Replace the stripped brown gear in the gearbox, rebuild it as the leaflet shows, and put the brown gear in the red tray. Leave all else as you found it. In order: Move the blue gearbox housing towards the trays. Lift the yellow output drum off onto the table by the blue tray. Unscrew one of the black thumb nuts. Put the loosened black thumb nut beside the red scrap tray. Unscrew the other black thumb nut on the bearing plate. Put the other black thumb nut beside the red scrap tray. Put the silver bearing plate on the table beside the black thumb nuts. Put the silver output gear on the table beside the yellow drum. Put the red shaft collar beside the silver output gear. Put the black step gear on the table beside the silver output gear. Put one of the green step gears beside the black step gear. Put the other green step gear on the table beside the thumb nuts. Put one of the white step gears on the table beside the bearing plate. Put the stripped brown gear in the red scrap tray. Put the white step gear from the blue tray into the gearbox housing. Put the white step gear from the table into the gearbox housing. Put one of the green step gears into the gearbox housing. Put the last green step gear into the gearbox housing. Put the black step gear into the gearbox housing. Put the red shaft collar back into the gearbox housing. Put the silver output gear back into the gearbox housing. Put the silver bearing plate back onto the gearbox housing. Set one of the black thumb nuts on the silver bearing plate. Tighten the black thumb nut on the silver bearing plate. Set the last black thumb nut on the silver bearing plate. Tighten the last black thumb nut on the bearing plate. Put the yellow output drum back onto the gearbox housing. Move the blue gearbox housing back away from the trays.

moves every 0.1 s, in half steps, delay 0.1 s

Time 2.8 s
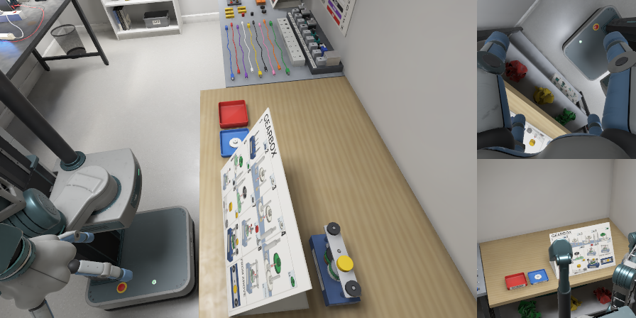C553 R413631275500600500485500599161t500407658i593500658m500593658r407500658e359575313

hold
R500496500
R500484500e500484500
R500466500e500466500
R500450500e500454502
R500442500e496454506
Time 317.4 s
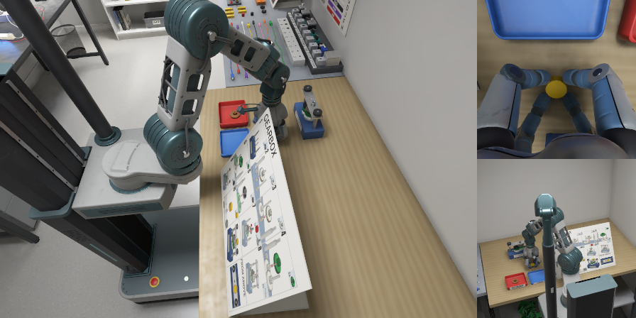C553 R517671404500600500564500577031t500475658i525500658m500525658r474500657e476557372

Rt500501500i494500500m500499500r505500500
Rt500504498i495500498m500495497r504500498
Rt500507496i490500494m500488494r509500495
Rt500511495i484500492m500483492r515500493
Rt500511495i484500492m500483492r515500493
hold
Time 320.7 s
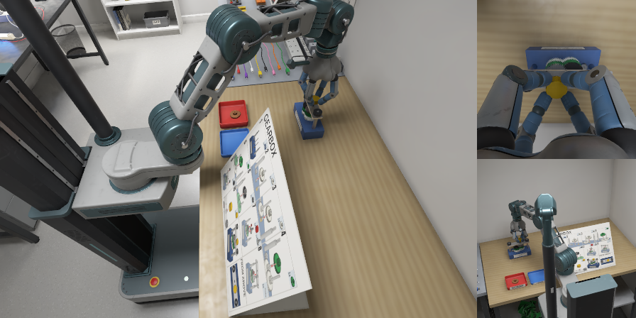C553 R555642418500600500564500577026t500478657i522500657m500523657r477500657e492568384

hold
hold
hold
R500506498t500518490i473500484m500473485r526500485
R500510498t500528482i459500470m500459471r540500472
R500512500t500532479i455500464m500454464r545500465
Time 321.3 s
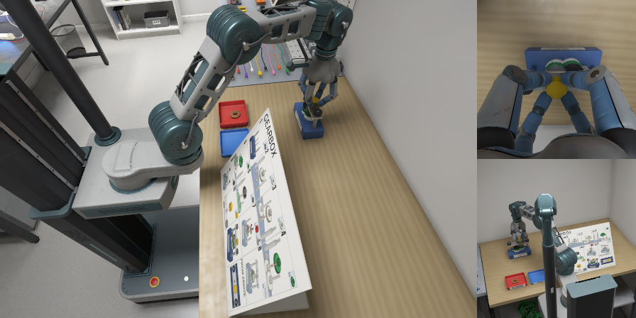C553 R555643418500600500564500577026t500478657i522500657m500523657r477500657e492568384

R500512500t500531480i455500464r544500466
R500516500
R500520500
hold
hold
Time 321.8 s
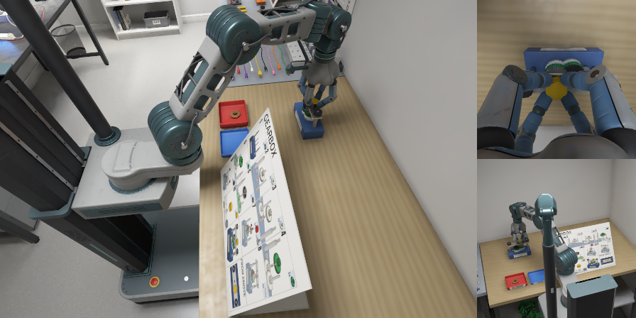C553 R555645418501600500564499577024t500479656i521500657m500522657r478500656e493568384

R500510500
R500502500
R500496500
R500492500
R500492500
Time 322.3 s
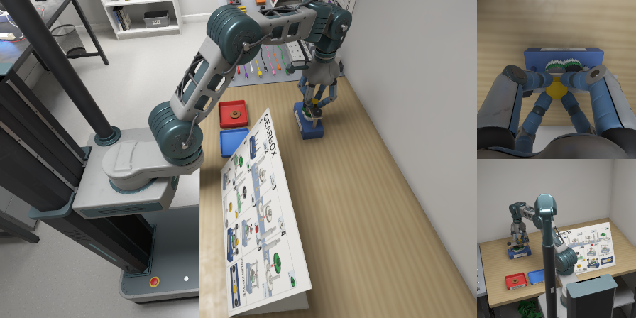C553 R555645418500600500564500577024t500479656i521500657m500522657r478500656e492568384

hold
hold
R500498500
R500502500t500524486i464500475m500463476r535500477
R500504500t500508496i486500494m500486494r513500494
Rt500499500i501500500m500501500r499500500
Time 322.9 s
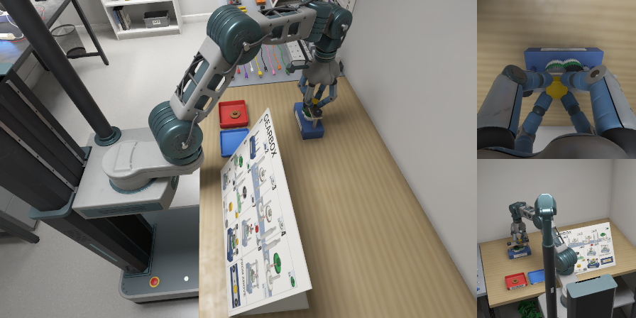C553 R555645418500600500564500577024t500479656i521500657m500522657r478500656e493568384

Rt500497500i503500500m500503500r497500500
Rt500496500i505500500m500505500r495500500
Rt500493500i508500500m500507500r492500500
Rt500493501
Rt500496501i504500500r497500501
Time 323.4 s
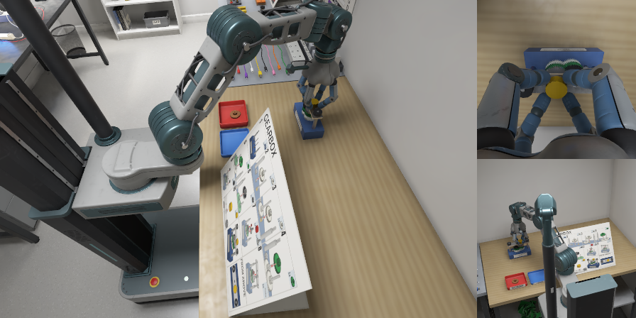C553 R555645418500600500564500577035t500473657i527500657m500527657r472500657e493568384

R500498500m500501500
R500488500
R500478500500508500500t500494500i506500500m500506500r494500500
R500480500500544500500t500482500i518500500m500518500r482500500
R498486502500582500500t500471500i529500500m500529500r471500500
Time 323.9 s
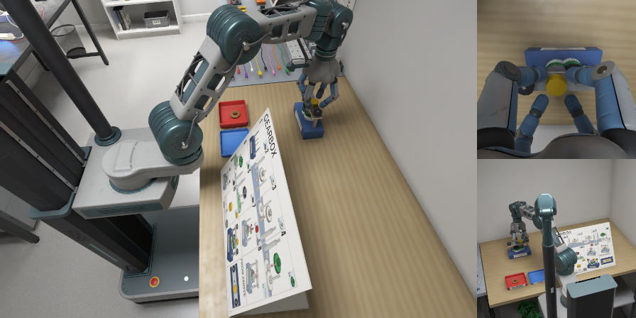C553 R555643418500600500566500576045t500468658i532500657m500532658r468500658e492568384

R499488506500602500500t500465500i536500500m500536500r464500500e499500506
R499488508500606500500t500473500i529500500m500529500r471500500
R501494508500608500500t500485499m500518499r482500499
R500496514500608500500i508500499
R498500514500606500500
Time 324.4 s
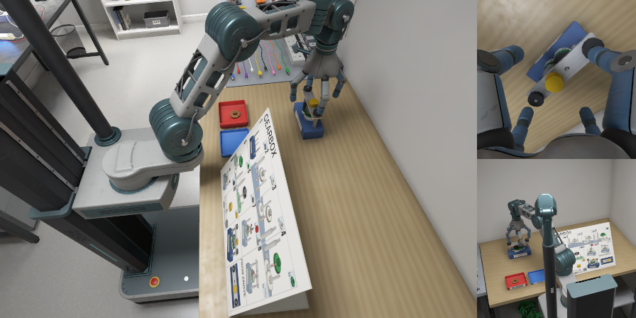C553 R555640419500600500600500508123t500429658i570500658m500570658r430500658e492568386

R499502510500598500500t500499500
R498502504500562500500
R500500502500524500500
hold
hold
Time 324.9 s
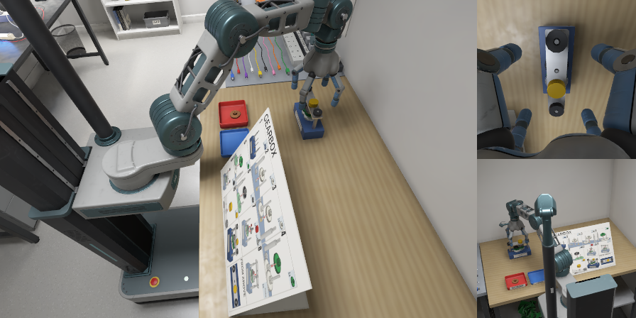C553 R555640422500600500577500436131t500425657i575500657m500575657r425500657e491568390

R500518500
R500540500
R500556500
R500562498
R500564498
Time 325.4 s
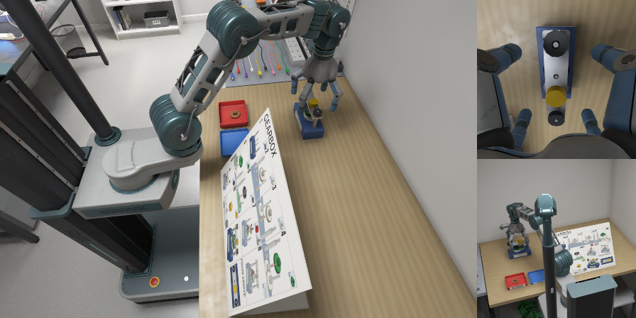C553 R555647422500600500577500436131t500425657i575500657m500575657r425500657e492569390

R500564500502502500500
R500562500
R500556498
R500540500
R500522500
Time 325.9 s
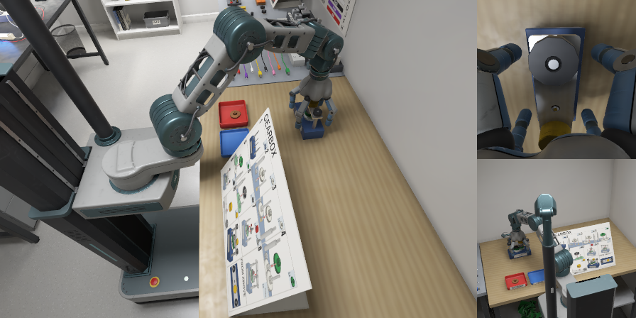C553 R555664422499600500576501435131t500425657i575500657m500575657r425500657e495572391

R498510500
hold
hold
Rt500505500i495500500m500494500r505500500
hold
Rt500505500i494500500r505500500
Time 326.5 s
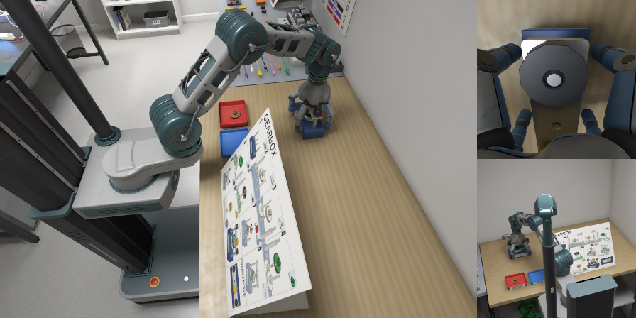C553 R555667422500600500576500435129t500426658i574500657m500574657r426500657e496573391

Rt500505500i494500500m500494500r505500500
Rt500505500i494500500m500494500r506500500
Rt500505500i494500500m500494500
Rt500505500i494500500m500494500r505500500
Rt500505500i495500500m500495500r505500500
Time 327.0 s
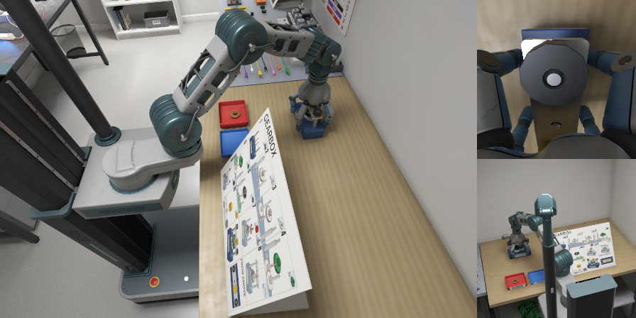C553 R555667422500600500576500435109t500436657i564500657m500564657r435500657e496573391

Rt500501500i495500500m500499500r505500500
Ri499500500r505500500
Rt500506500i491500500m500491500r508500500
Rt500519498i472500496m500471496r527500496
Rt500531494i455500489m500454489r544500489
Rt500533493i451500485m500450486r549500486
hold
Rr547500486
R500500500500500500500
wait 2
R500490500
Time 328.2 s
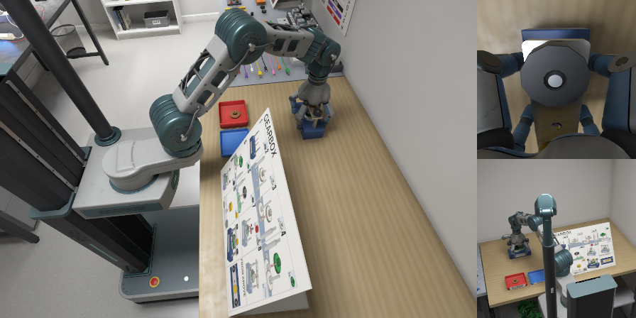C553 R555667422500600500576500435101t500440657i559500657m500560657r441500657e496573391

R502478498
R501464490
R499450478
R496456452
R498462428
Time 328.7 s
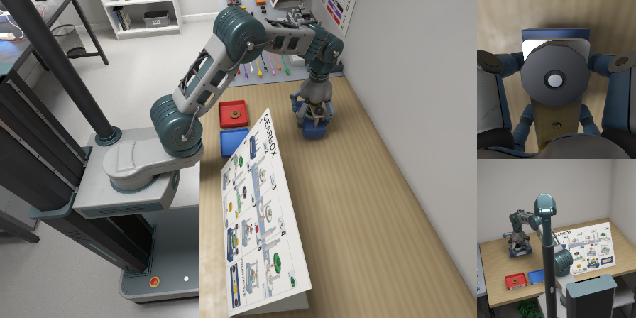C553 R555662419500600500576500435101t500440657i559500657m500560657r441500657e495571390

R498474412
R497478408
R493488406
R495488408
R495488406
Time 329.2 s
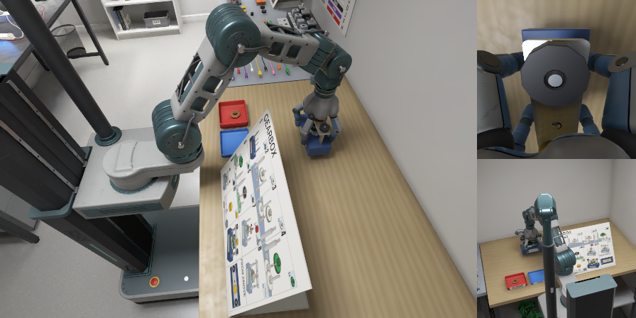C553 R554660396500600500576500435101t500440657i559500657m500560657r441500657e492565376

R495486406
R495486406
R495486408
R493486408
R493488408
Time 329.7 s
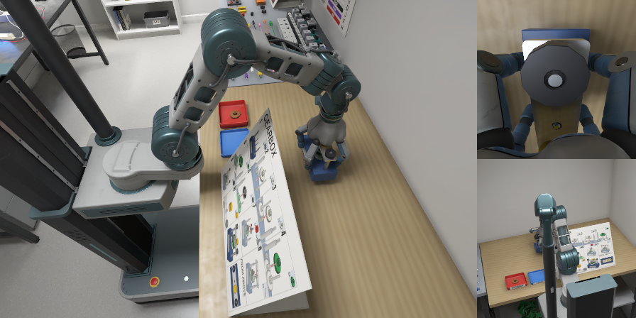C553 R553660371500600500576500436101t500440657i559500657m500560657r441500657e490562363

R495488406
R497486408e498500446
R495486408
R493486406
R493488408
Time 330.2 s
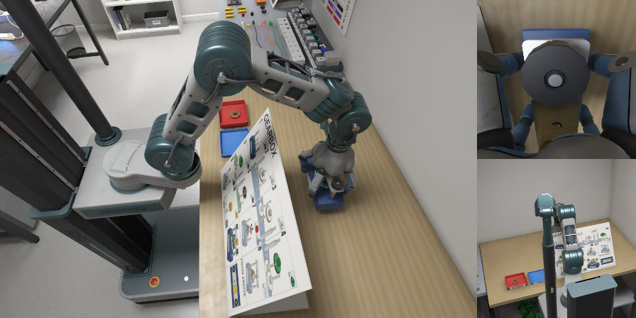C553 R553660349500600500576500436101t500440657i559500657m500560657r441500657e489561350

R495488408
R495488408
R495486408
R493486408
R495486408
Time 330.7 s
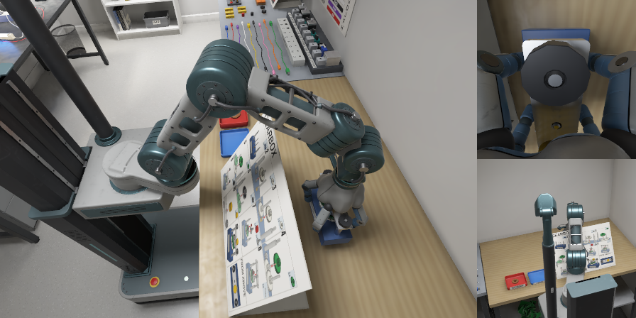C553 R551660322500600500576501436101t500440657i559500657m500560657r441500657e488562337

R495488408
R495488408
R496486412
R494490418
R495504440
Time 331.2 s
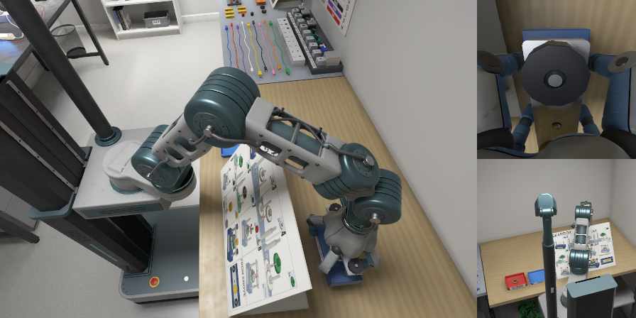C553 R550661298500600501576501435101t500440657i559500657m500560657r441500657e489566324

R498518462
R498518484
R498520496498498500500t500524496i463500491m500462491r537500491
Rt500508500i487500499m500487499r513500499
Rt500499500i501500500m500501500r499500500
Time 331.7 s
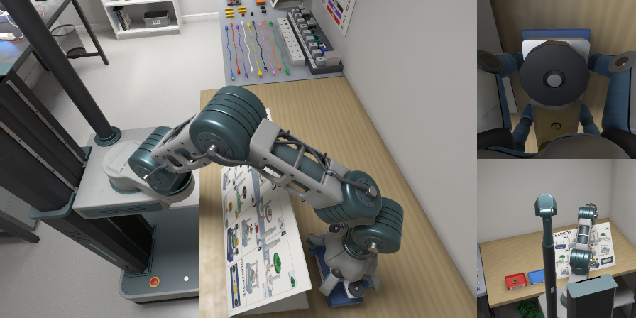C553 R550667290500600500577500436102t500440657i559500657m500560657r441500657e491571318

Rt500497500i503500500m500503500r497500500
Rt500495500i505500500m500505500r495500500
Rt500485500i515500500m500515500r485500500
R498502502500500500500t500484500i516500500m500516500r483500500
Rt500492500i511500500m500510500r489500500
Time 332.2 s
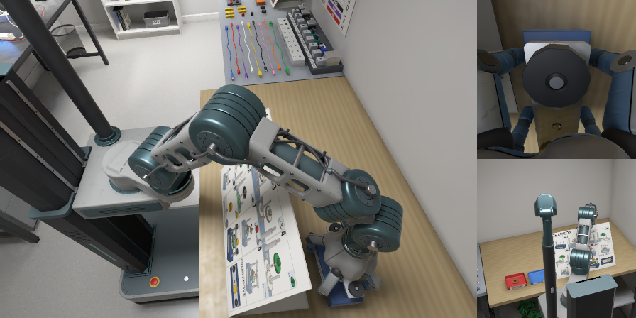C553 R550667290500600500577500436123t500429657i569500658m500570658r431500658e491571318

Rt500499500i503500500m500502500r497500500
Rt500503500i499500500m500498500r502500500
hold
hold
Ri499500500m500499500
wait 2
R500478500
R500456500
